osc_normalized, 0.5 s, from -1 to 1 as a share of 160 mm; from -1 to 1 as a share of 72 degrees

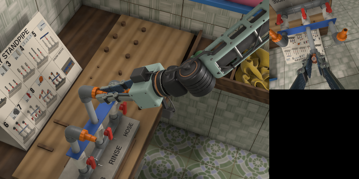R 587 430 376, 77 26 -58, -31 95 1, 16. Base. Camera 137 853 1156, 40 -48 -78, -77 -63 0

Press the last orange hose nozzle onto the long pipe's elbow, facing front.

[0.003, 0.001, -0.001, -0.004, -0.001, 0.000, 0.56, 0.000, 0.000, 0.000]
